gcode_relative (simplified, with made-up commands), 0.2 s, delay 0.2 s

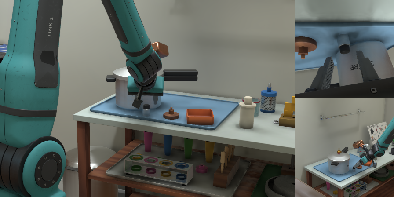R 637 -158 62, 72 10 -68, -13 99 0, 45. Camera -851 -455 488, 95 19 -27, 20 -98 1

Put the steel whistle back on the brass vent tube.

G91 G1 X4.9 Y1.6 Z-13.1 A-0.5 B0.1 C0.5 S44.6
